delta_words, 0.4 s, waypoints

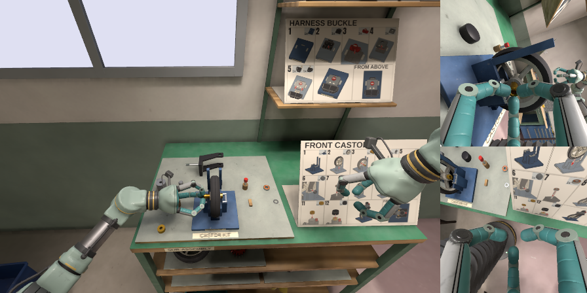R 330 385 302, -26 92 29, 91 34 -25, 26, tips 0 -21 133, 18 10 132, -18 10 132. L -54 517 411, 95 19 24, 14 -97 22, 12, tips 0 14 132, 12 -7 133, -12 -7 133. Base. Camera 614, 0 60 80, 100 0 0

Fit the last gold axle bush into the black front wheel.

R right 0 open 1i500500500m500500500 L right 1 tipaway 0 open 10t500504500i504498500m496497500 B500500500
